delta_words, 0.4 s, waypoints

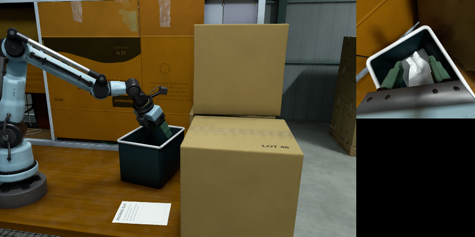R -64 348 1013, 38 84 39, 72 0 -69, 62. Camera 494, 0 28 96, 100 0 0

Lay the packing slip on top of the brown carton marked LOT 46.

R left 19 up 57 near 59 cw 4 tipright 1 close 32
